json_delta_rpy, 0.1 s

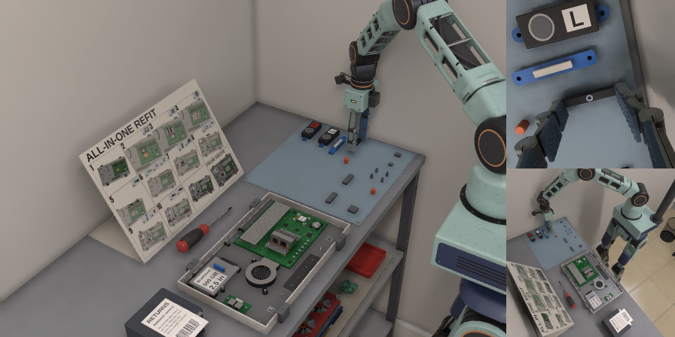R 505 -351 28, 0 -1 -100, 0 -100 1, 59. Base. Camera -136 1072 1077, 47 -65 -60, -83 -56 -3

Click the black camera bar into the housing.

{"arm": {"position": {"x": 0.0, "y": 0.0, "z": 1.5}, "grip": 0.34}}
